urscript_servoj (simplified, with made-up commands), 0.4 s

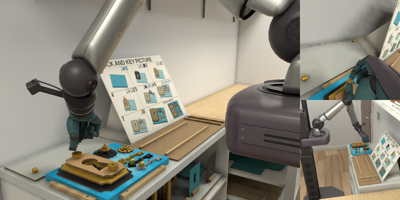R joints 0 56 30 103 87 -56 -27, 549 102 61, 12 8 -99, 55 -84 0, 3, tips 17 34 106, 18 59 108, 7 44 67, -10 42 60, -22 40 54. Torso joints 791. Base. Camera 7 582 346, 53 -82 -22, -84 -55 0
servoj([0.0003, 0.9708, 0.5273, 1.8062, 1.5233, -0.9802, -0.4731])
rq_move(248)
set_thumb([0.017, 0.034, 0.106])
set_index([0.018, 0.059, 0.108])
set_middle([0.007, 0.044, 0.067])
set_ring([-0.010, 0.042, 0.060])
set_little([-0.022, 0.040, 0.054])
set_torso([0.791])
set_base([0.000, 0.000, 0.0000])

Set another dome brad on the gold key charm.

servoj([0.1246, 0.8670, 0.4648, 2.1794, 1.1880, -0.8878, -0.2090])
rq_move(255)
set_thumb([0.018, 0.037, 0.105])
set_index([0.019, 0.055, 0.106])
set_middle([0.007, 0.044, 0.066])
set_little([-0.021, 0.040, 0.054])
set_base([0.000, 0.000, 0.0001])
